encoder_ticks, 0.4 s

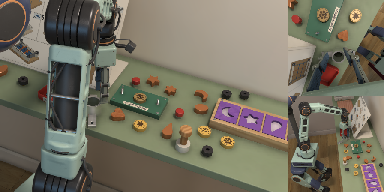R joints -17 9 8 109 -2 62 68, 408 167 1007, 1 0 -100, -68 -73 0, 56. Torso joints 293. Camera -412 -400 1794, 70 36 -62, 51 -85 9
1858,2145,2140,3290,2028,2756,2824,56,293

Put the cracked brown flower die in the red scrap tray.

1966,2224,2143,3182,2019,2785,2312,56,293
